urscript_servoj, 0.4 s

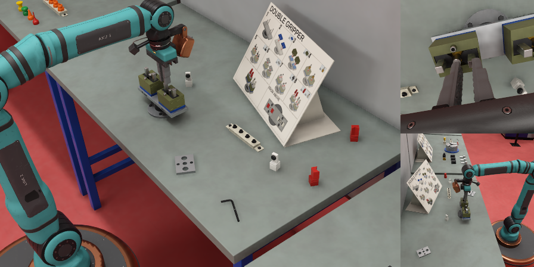R joints -5 -10 105 0 85 4, 555 40 145, 0 0 -100, -1 100 0, 14. Base. Camera -164 -1333 1119, 41 67 -62, 82 -57 -8
servoj([-0.0794, -0.1720, 1.8314, 0.0022, 1.4797, 0.0676])
rq_move(222)
set_base([0.000, 0.000, 0.0000])

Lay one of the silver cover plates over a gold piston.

servoj([0.1265, -0.2374, 1.9004, -0.0038, 1.4768, -0.5248])
rq_move(74)
set_base([0.000, 0.000, 0.0004])
